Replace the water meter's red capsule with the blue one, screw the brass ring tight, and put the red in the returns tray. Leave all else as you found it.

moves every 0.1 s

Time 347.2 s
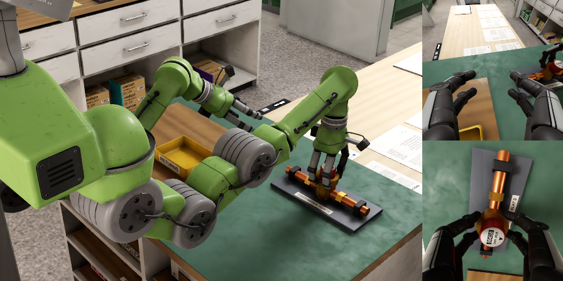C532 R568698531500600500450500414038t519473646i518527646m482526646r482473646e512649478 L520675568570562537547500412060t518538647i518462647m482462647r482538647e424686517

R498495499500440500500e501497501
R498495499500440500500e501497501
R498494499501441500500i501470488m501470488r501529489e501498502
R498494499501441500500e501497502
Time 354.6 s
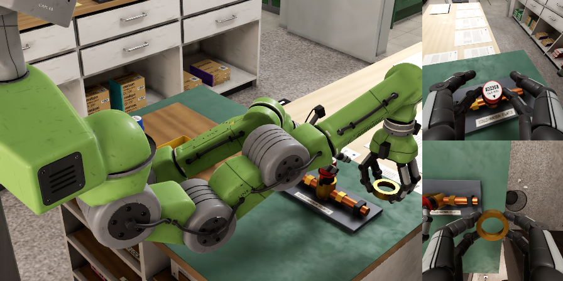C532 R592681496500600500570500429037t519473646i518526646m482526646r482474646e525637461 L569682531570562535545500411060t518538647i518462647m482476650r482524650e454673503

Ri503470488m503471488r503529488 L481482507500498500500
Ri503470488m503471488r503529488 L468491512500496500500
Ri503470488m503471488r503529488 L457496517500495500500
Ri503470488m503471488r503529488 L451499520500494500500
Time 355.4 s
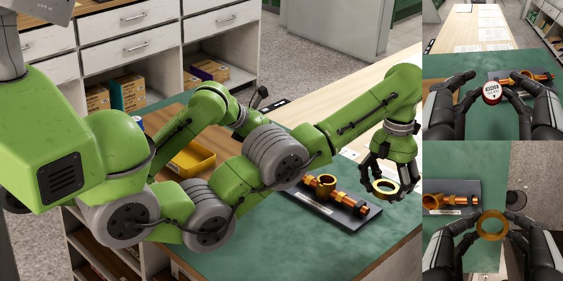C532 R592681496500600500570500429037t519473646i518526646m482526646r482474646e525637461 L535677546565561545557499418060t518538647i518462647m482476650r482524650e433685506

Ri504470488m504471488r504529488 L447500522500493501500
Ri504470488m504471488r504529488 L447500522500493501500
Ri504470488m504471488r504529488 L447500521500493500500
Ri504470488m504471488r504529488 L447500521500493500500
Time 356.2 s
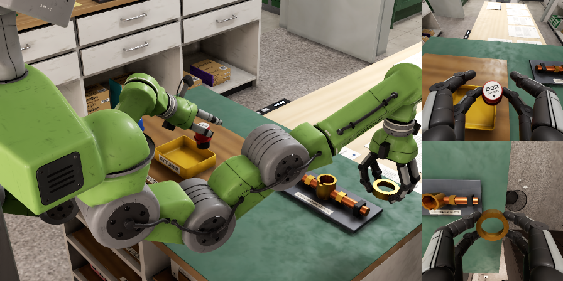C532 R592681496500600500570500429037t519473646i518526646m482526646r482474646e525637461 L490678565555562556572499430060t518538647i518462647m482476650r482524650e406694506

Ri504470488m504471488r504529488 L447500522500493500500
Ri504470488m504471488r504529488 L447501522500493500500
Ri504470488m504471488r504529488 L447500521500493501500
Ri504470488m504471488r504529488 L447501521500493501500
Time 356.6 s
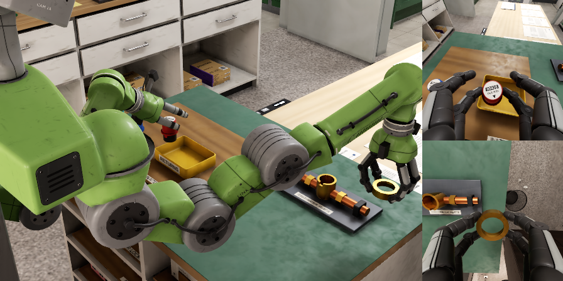C532 R592681496500600500570500429037t519473646i518526646m482526646r482474646e525637461 L467678574550562561578499437060t518538647i518462647m482476650r482524650e395695502

Ri504470488m504471488r504529488 L499499500500500500500
Ri504470488m504471488r504529488
Ri504470488m504471488r504529488
Ri504470488m504471488r504529488 L499500499
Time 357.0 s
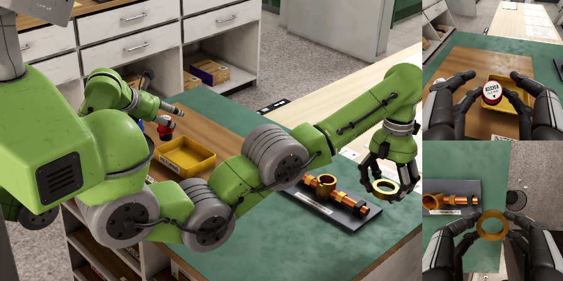C532 R592681496500600500570500429037t519473646i518526646m482526646r482474646e525637462 L468678574550562561578499437060t518538647i518462647m482476650r482524650e395695502

Ri504470488m504471488r504529488
Ri504470488m504471488r504529488
Ri504470488m504471488r504529488 L498499504
Ri504470488m504471488r504529488 L499500511
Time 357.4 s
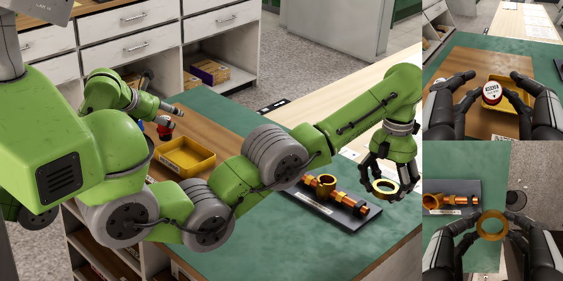C532 R592681496500600500570500429037t519473646i518526646m482526646r482474646e525637461 L467678575550562561578499437060t518538647i518462647m482476650r482524650e395695502

Ri504470488m504471488r504529488 L499501524500499500500
Ri504470488m504471488r504529488 L499502537500497500500
Ri504470488m504471488r504529488 L498502547500497500500
Ri504470488m504471488r504529488 L497503553501497499500
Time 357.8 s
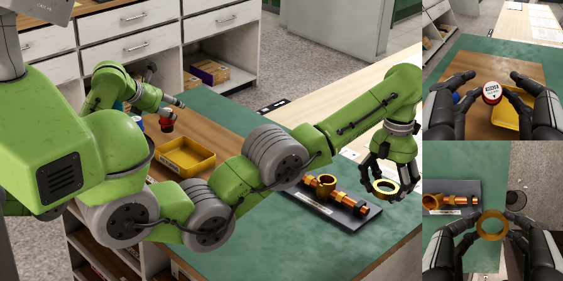C532 R592681496500600500570500429037t519473646i518526646m482526646r482474646e525637461 L468679590548562562580499440060t518538647i518462647m482476650r482524650e400693510

Ri504470488m504471488r504529488 L497512549501497499500
Ri504470488m504471488r504529488 L497524540
Ri504470488m504471488r504529488 L498529525501498500500
Ri504470488m504471488r504529488 L498527509
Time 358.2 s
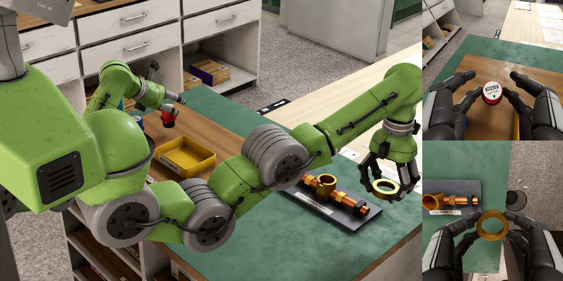C532 R592681496500600500570500429037t519473646i518526646m482526646r482474646e525637461 L467688607546562564582499442060t518538647i518462647m482476650r482524650e402695516

Ri504470488m504471488r504529488 L499522500
Ri504470488m504471488r504529488 L499516499
Ri504470488m504471488r504529488 L499509499
Ri504470488m504471488r504529488e501499501 Le501505501
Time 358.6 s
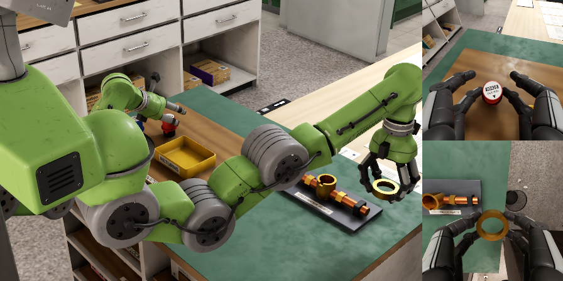C532 R592681496500600500570500429037t519473646i518526646m482526646r482474646e525637461 L467695608545562564582500443060t518538647i518462647m482476650r482524650e400698514

Ri504470488m504471488r504529488 L499500499
Ri504470488m504471488r504529488 L499500500
Ri504470488m504471488r504529488 Lm500515496r500485496
Ri504470488m504471488r504529488 Lm500507499r500493499
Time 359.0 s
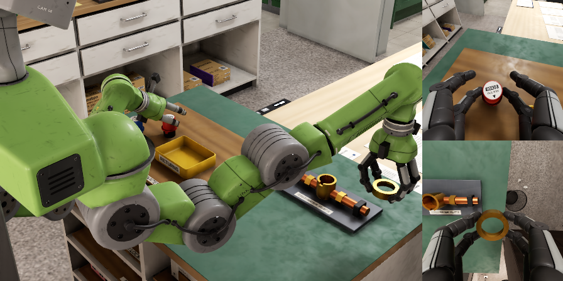C532 R592681496500600500570500429037t519473646i518526646m482526646r482474646e525637461 L467696608546561564582499443060t518538647i518462647m482476650r482524650e401699514

Ri504470488m505471488r504529488 Lm500499500r500500501
Ri505470488m505471488r504529488 Lt500501500i500499500r500501500
Ri505470488m505471488r505529488 Lt500502500i500498500m500498499r500501499
Ri505470488m505471488r505529488 Lt500503500i500497500m500498499r500502499
Ri505470488m505471488r505529488 Lt500504500i500496500m500497499r500503499
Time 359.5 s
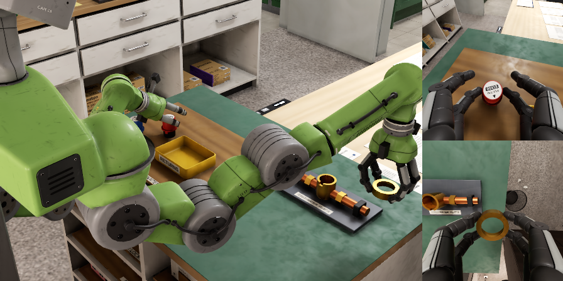C532 R592681496500600500570500429037t519473646i518526646m482526646r482474646e525637461 L467696608545562564582500443064t518540647i518460647m482473650r482527650e401699514

Ri505470488m505471488r505529488 Lt500509500i500491500m500491498r500509498
Ri505470488m505471488r505529488 Lt500507500i500493500m500489498r500511497
Ri505470488m505471488r505529488 Lt500503500i500496500m500487498r500513497
Ri505470488m505471488r505529488 Lt500498500i500501500m500492498r500509498
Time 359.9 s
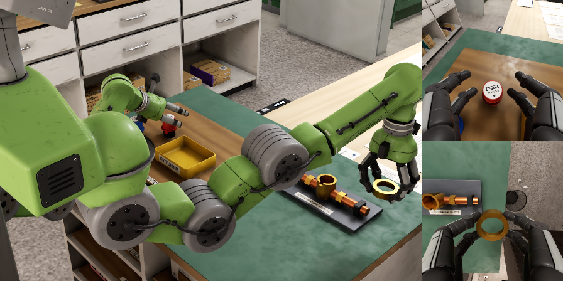C532 R592681496500600500570500429037t519473646i518526646m482526646r482474646e525637461 L467696608545561564582500443077t518547647i518453647m482461648r482539647e401699514

Ri505470488m505471488r505529488 L499495499t500496500i500503500r500504499
Ri505470488m505471488r505530488 L498489499t500495500i500504500m500499499
Ri505470488m505471488r505530488 L493480498500502500500t500495500i500505500
Ri505470488m505471488r505529488 L486471496500504500500
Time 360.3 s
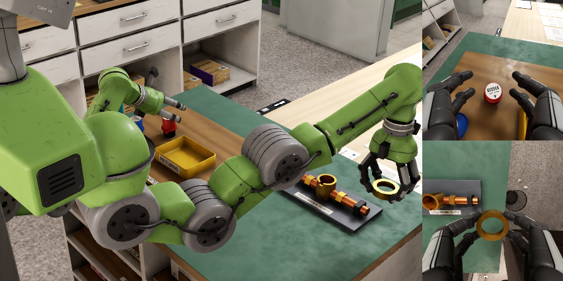C532 R592681496500600500570500429037t519473646i518526646m482526646r482474646e525637461 L465690607547561564581500441067t518541647i518458647m482459647r482541647e401697515

Ri505470488m505471488r505529488 L474476495499509501500
Ri505470488m505471488r505529488 L462491496498514501500
Ri505470488m505471488r505529488 L455501497498517501500
Ri505470488m505471488r505529488 L455504497499518502500
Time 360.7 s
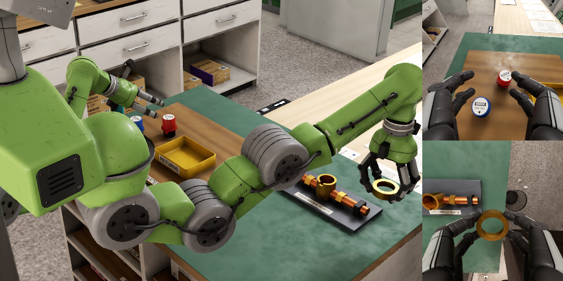C532 R592681496500600500570500429037t519473646i518526646m482526646r482474646e525637461 L450686605558563552567500425065t518540647i518459647m482459646r482541647e395694515

Ri505470488m505471488r505530488 L463504497499515502500m500501500
Ri505470488m505471488r505530488 L474503498499510501500
Ri505470488m505471488r505529488 L486502499499505500500
Ri505470488m505471488r505529488 L494500499
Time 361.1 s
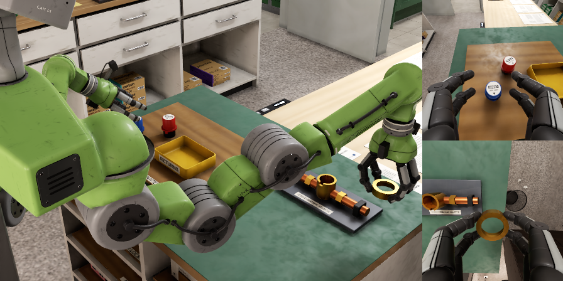C532 R592681496500600500570500429037t519473646i518526646m482526646r482474646e525637461 L441687604563564543557500418065t518540647i518459647m482460647r482541647e391693516

Ri505471488m505471488r505529488 L498499499500501500500
Ri505470488m505471488r505529488
Ri505470488m505471488r505530488
Ri505470488m505471488r505530488 L501502500
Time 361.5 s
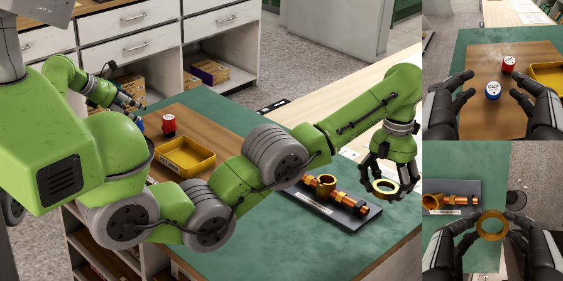C532 R592681496500600500570500429037t519473646i518526646m482526646r482474646e525637461 L441687604564564543556500417065t518540647i518459647m482460647r482541647e391693516

Ri505470488m505471488r505530488 L504505501
Ri505470488m505471488r505529488 L506511502
Ri505470488m505471488r505529488 L507517503
Ri505471488m505471488r505529488 L505518502
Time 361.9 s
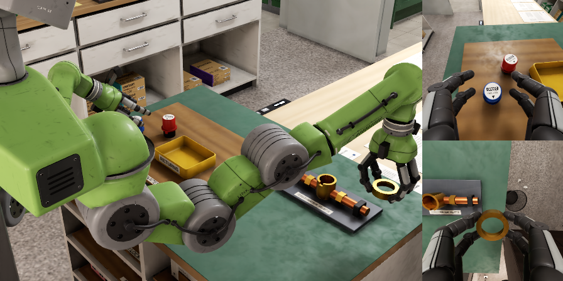C532 R592681496500600500570500429037t519473646i518526646m482526646r482474646e525637461 L444693605564564543556500417065t518540647i518459647m482460647r482541647e392695516

Ri505471488m505471488r505529488 L502514500
Ri505470488m505471488r505530488 L500508499
Ri505470488m505471488r505530488 L499503499
Ri505470488m505471488r505530488
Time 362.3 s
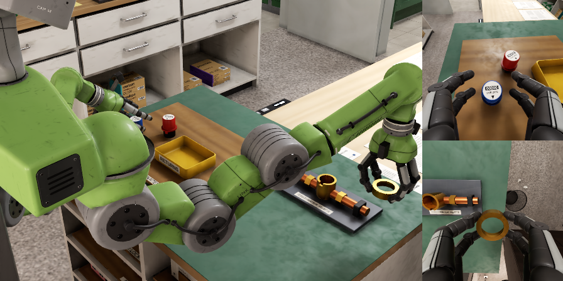C532 R592681496500600500570500429037t519473646i518526646m482526646r482474646e525637461 L444696605563564543556500417065t518540647i518459647m482460647r482541647e392697514

Ri505470488m505471489r505530488
Ri505470488m505471489r505529488
Ri505471488m505471488r505529488
Ri505471489m505471489r505529489
Ri505471489m505471489r505529489 L500500499
Ri505470488m505471488r505529488
Ri506471488m506471488r505529488
Ri506471489m506471489r505529489
Ri506471488m506471489r506529488
Ri506470488m506471489r506530488 Lm500511500r500489500
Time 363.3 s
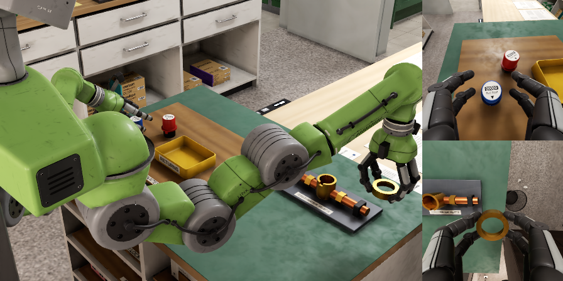C532 R592681496500600500570500429037t519473646i518526646m482526646r482474646e525637461 L444696605563564543556500417065t518540647i518459647m482460647r482541647e392697514

Ri506471488m506471488r506529488 Lm500511502r500489502
Ri506471488m506471488r506529488 Lm500510503r500490503
Ri506471489m506471489r506529488 Lm500510502r500489502
Ri506471489m506471489r506530488 Lm500513500r500487500
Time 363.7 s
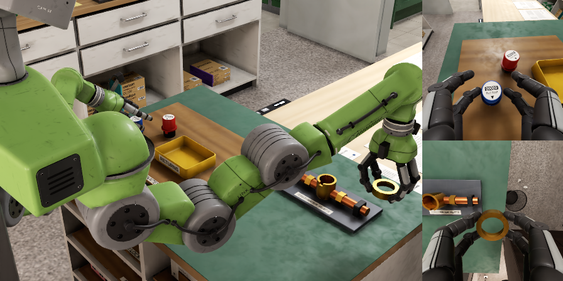C532 R592681496500600500570500429037t519473646i518526646m482526646r482474646e525637461 L444696605563564543556500417065t518540647i518459647m482473649r482527649e392697514

Ri506470488m506471488r506530488 Lm500515499r500485499
Ri506470488m506471488r506529488 Lm500515498r500485498
Ri506471488m506471489r506529488 Lm500516497r500483497
Ri506471489m506471489r506529488
Ri506471489m506471489r506529488 Lr500484496
Ri506471488m506471488r506529488
Ri506471488m506471488r506529488
Ri506471489m506471489r506529488
Ri506470489m506471489r506530488 L500498499
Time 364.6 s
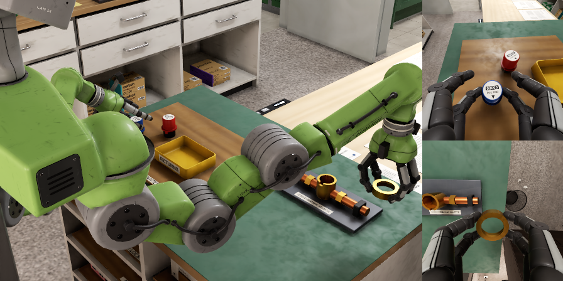C532 R592681496500600500570500429037t519473646i518526646m482526646r482474646e525637461 L444696605563564543556500417065t518540647i518459647m482476650r482524651e392697514

Rt498521492i506470488m506471489r506530488 L500492499
Ri506470488m506471489r506530488 L501483499
Ri506471488m506471488r506529488 L503470497
Ri506471488m506471488r506529488 L508460494
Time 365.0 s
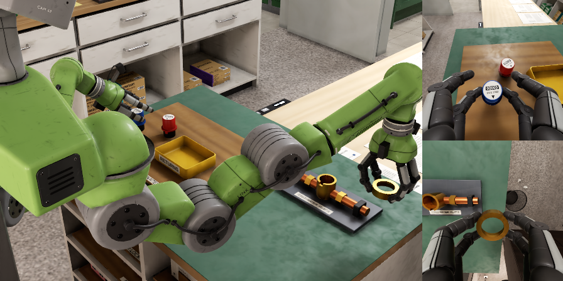C532 R592681496500600500570500429037t518473646i518526646m482526646r482474646e525637461 L446687604564564543556500417065t518540647i518459647m482475650r482524651e393694516

Ri506470488m506471488r506530488 L518460488
Ri506470488m506470488r506530488 L529469481
Ri506470488m506470488r506530488 L539482476
Ri506470488m506470488r506530488 L544494473
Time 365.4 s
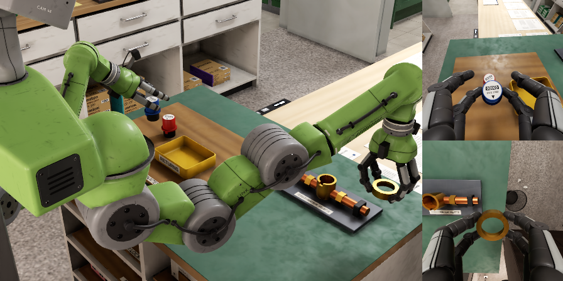C532 R592681496500600500570500429037t518473646i518526646m482526646r482474646e525637461 L460676596563564543556500417065t518540647i518459647m482475650r482524651e397688518

Ri506470488m506470488r506530488 L545499472
Ri506470488m506470488r506530488 L545499472
Ri506470488m506470488r506530488 L545499472
Ri506470488m506470488r506530488 L545499472
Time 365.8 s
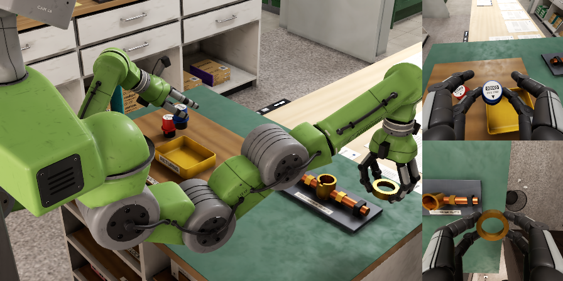C532 R592681496500600500570500429037t518473646i518526646m482526646r482474646e525637461 L480676584563565543556500417065t518540647i518459647m482476650r482524651e402688514

Ri506470488m506470488r506530488 L545499471
Ri506470488m506470488r506530488 L545499472
Ri506470488m506470488r506530488 L545499472500500499500
Ri506470488m506470488r506530488 L544499472
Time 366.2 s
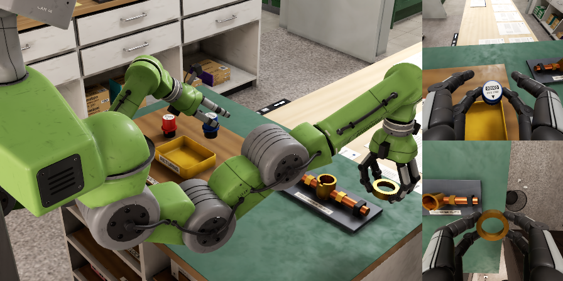C532 R592681496500600500570500429037t518473646i518526646m482526646r482474646e525637461 L501676572563564543557500418065t518540647i518459647m482476650r482524651e411687513

Ri506470488m506470488r506530488 L544499472
Ri506470488m506470488r506530488 L545499472
Ri506470488m506471488r506530488 L545499472
Ri506470488m506471488r506530488 L545499473
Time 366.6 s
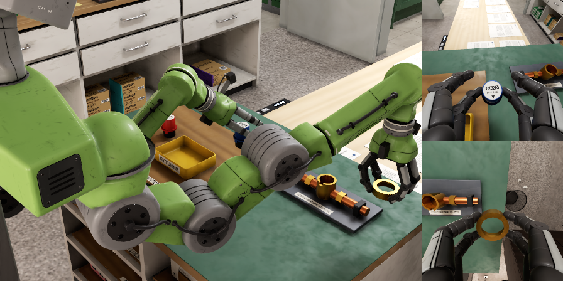C532 R592681496500600500570500429037t518473646i518526646m482526646r482474646e525637461 L521676559563565543557500418065t518540647i518459647m482476650r482524651e422683511

Ri506470488m506470488r506530488 L544499473
Ri506470488m506470488r506530488 L544498473
Ri506470488m506470488r506530488 L544498473
Ri506470488m506470488r506530488 L544499473
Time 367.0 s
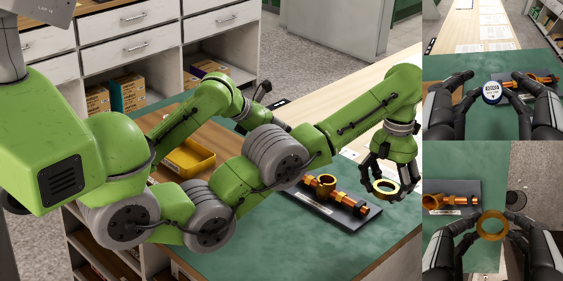C532 R592681496500600500570500429037t518473646i518526646m482526646r482474646e525637461 L541676547563565543557500418065t518540647i518459647m482476650r482524651e436677508

Ri506470488m506470488r506530488 L545499473
Ri506470488m506470488r506530488 L544499474
Ri506470488m506470488r506530488 L540499475
Ri506470488m506470488r506530488 L536499478
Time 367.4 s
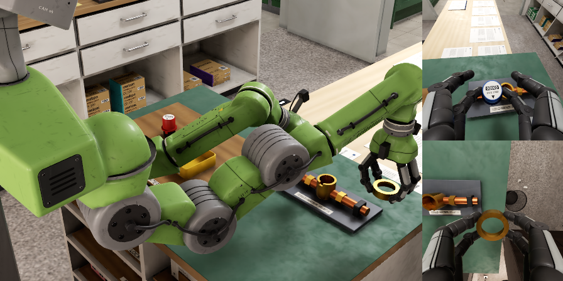C532 R592681496500600500570500429037t518473646i518526646m482526646r482474646e525637461 L561677536563565543557500418065t518540647i518459647m482476650r482524651e449669503

Ri506470488m506471488r506530488 L528502483
Ri506470488m506471488r506530488 L519507489
Ri506470488m506470488r506530488 L511511494
Ri506470488m506470488r506530488 L505511498500500499500
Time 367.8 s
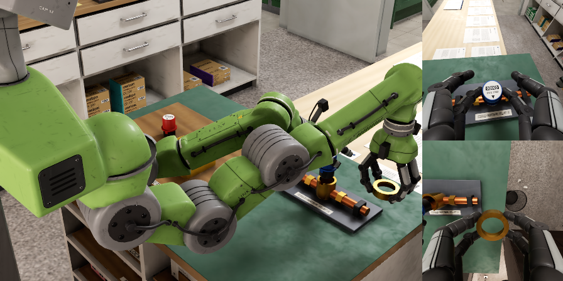C532 R592681496500600500570500429037t518473646i518526646m482526646r482474646e525637461 L569680531563564543557500418065t518540647i518459647m482476650r482524651e456664500

Ri506470488m506470488r506530488
Ri506470488m506470488r506530488 L498501500
Ri506470488m506470488r506530488
Ri506470488m506470488r506530488
Ri506470488m506470488r506530488
Ri506470488m506471488r506530488
Ri506470488m506471488r506530488 L498499501
Ri506470488m506470488r506530488
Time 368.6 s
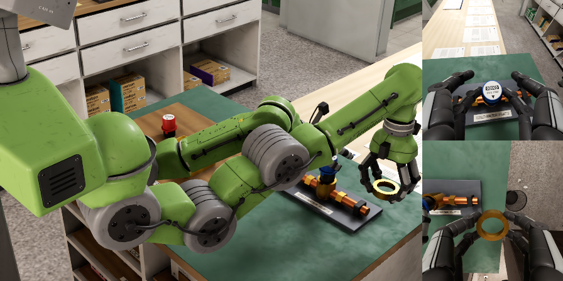C532 R592681496500600500570500429037t518473646i518526646m482526646r482474646e525637461 L569681531563564543557500418065t518540647i518459647m482476650r482524651e456665500

Ri506470488m506470488r506530488
Ri506470488m506470488r506530488
Ri506470488m506470488r506530488
Ri506470488m506470488r506530488
Ri506470488m506471488r506530488 L498499501
Ri506470488m506471488r506530488 L498500501
Ri506470488m506470488r506530488 L498502501
Ri506470488m506470488r506530488 L498504501
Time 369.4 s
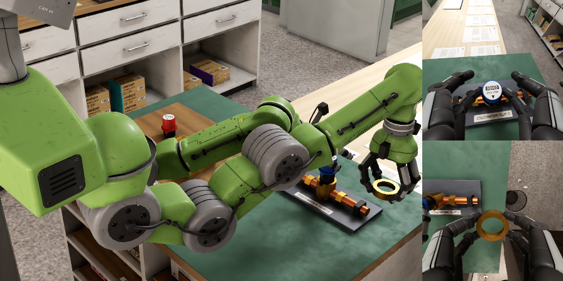C532 R592681496500600500570500429037t518473646i518526646m482526646r482474646e525637461 L569682531563564543557500418065t518540647i518459647m482476650r482524651e456666500

Ri506470488m506470488r506530488 L498506500
Ri506470488m506470488r506530488 L498508500
Ri506470488m506470488r506530488 L498509500
Ri506470488m506471488r506530488 L498509500
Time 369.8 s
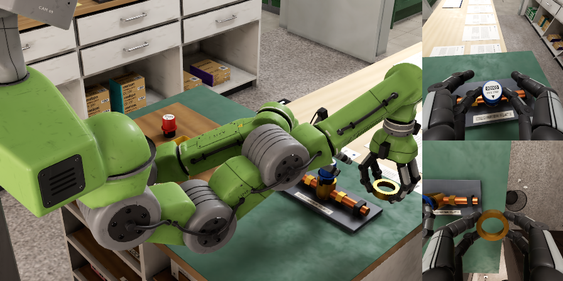C532 R592681496500600500570500429037t518473646i518526646m482526646r482474646e525637461 L569686531563564543557500418065t518540647i518459647m482476650r482524651e455668500

Ri506470488m506471488r506530488 L498508500
Ri506470489m506471489r506530488 L498507500
Ri506470488m506470488r506530488 L498504500
Ri506470488m506470488r506530488
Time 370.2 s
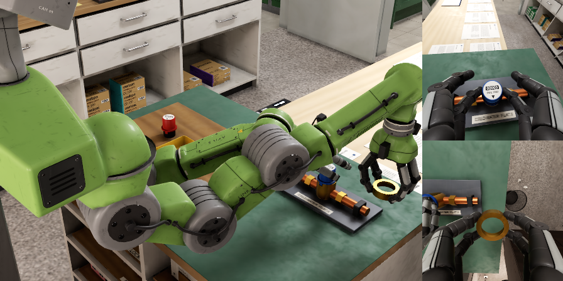C532 R592681496500600500570500429037t518473646i518526646m482526646r482474646e525637461 L569689531563564543557500418065t518540647i518459647m482476650r482524651e455669500

Ri506470488m506470488r506530488
Ri506470489m506471489r506530488
Ri506470489m506471489r506530488 Lm500515496r500485496
Ri506470488m506471488r506530488 Lm500507499r500493499
Ri506470488m506471488r506530488 Lm500499500r500500501
Ri506470488m506471488r506529488 Lt500501500i500499500r500501500
Ri506470488m506471488r506529488 Lt500502500i500498500m500498499r500501499
Ri506470488m506471488r506529488 Lt500503500i500497500m500498499r500502499
Ri506470488m506470488r506530488 Lt500504500i500495500m500497499r500503499
Ri506470488m506470488r506530488 L498499500t500504500i500495500m500495498r500505498
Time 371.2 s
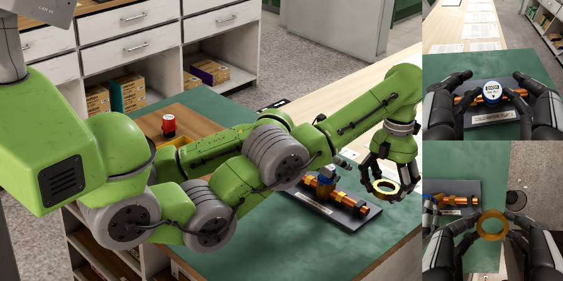C532 R592681496500600500570500429037t518473646i518526646m482526646r482474646e525637461 L569689531563564543557500418072t518544647i518456647m482472650r482528650e455669500

Ri506470488m506470488r506530488 Lt500502500i500498500m500493498r500506497
Ri506470488m506470488r506530488 Lt500499500i500501500m500491498r500509497
Ri506470488m506471488r506530488 Lt500497500i500503500m500491498r500509498
Ri506470488m506471488r506530488 L498495499t500496500i500504500m500495499r500506499
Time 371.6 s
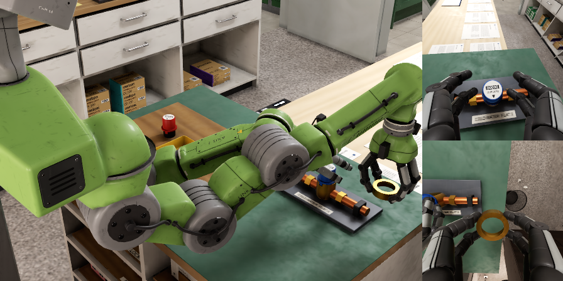C532 R592681496500600500570500429037t518473646i518526646m482526646r482474646e525637461 L569689531563564543557500418071t518543647i518456647m482463647r482537647e455669500

Ri506470488m506471488r506529488 L496488499t500495500i500505500
Ri506470488m506471488r506529488 L490479501t500496500i500505500
Ri506470488m506470488r506530488 L482473505500499500500i500504500
Ri506470488m506470488r506530488 L471478514500497501500
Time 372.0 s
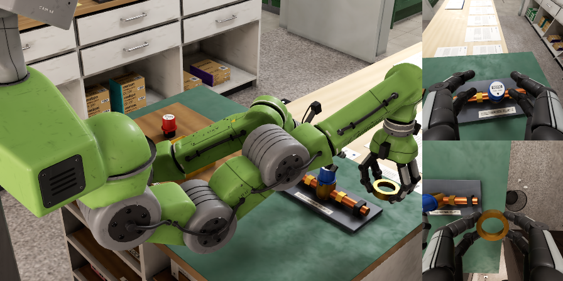C532 R592681496500600500570500429037t518473646i518526646m482526646r482474646e525637461 L564680533563564544557500418062t518539647i518461647m482462647r482538647e453668501

Ri506470488m506470488r506530488 L461491524500496500500
Ri506470488m506470488r506530488 L456501531500496500500
Ri506470488m506470488r506530488 L454503534500495500500
Ri506470488m506471488r506530488 L454503533500495500500
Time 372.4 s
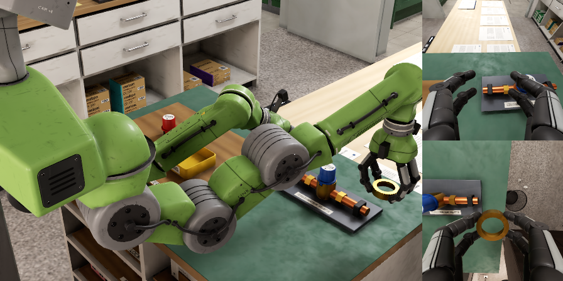C532 R592681496500600500570500429037t518473646i518526646m482526646r482474646e525637461 L546680546561563548562499422061t518539647i518461647m482462647r482538647e441675505

Ri506470488m506471488r506529488 L454503532500495500500
Ri506470488m506471488r506529488 L454503533501495501500
Ri506470488m506470488r506529488 L455503533501495501500
Ri506470488m506470488r506530488 L454503533500495500500
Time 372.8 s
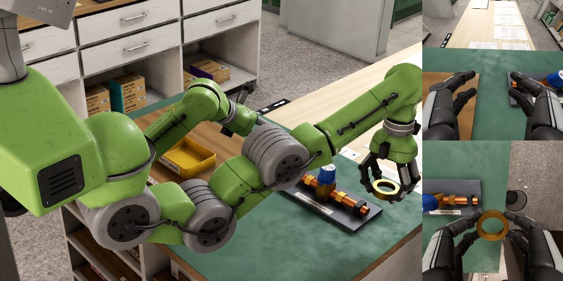C532 R592681496500600500570500429037t518473646i518526646m482526646r482474646e525637461 L527681560558563552567500426061t518539647i518461647m482462647r482538647e429682508

Ri506470488m506470488r506530488 L454503533500495500500
R496498503500499500500i506470488m506470488r506530488 L454503533500495500500
R492498508500498500500i506470488m506470488r506530488e499506506 L454503533500494500500e487503503
R486499517500496499500i506470488m506470488r506530488 L454503533500495500500
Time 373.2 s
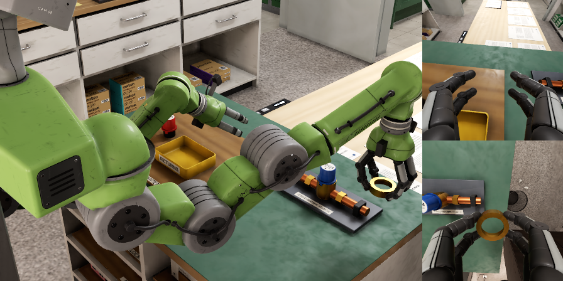C532 R590681498500600500572500430037t518473646i518526646m482526646r482474646e525638462 L507682575554563556572499431061t518539647i518461647m482462647r482538647e417686511

R479500527500494500500i506470488m506471488r506529488 L454503533501495500500
R472498536500492500500i506470488m506471488r506529488 L454502533501495500500
R469498541500490500500i506470488m506471488r506529488 L454503533500495500500
R469499542500490500500i506470488m506470488r506530488 L454503532500495500500
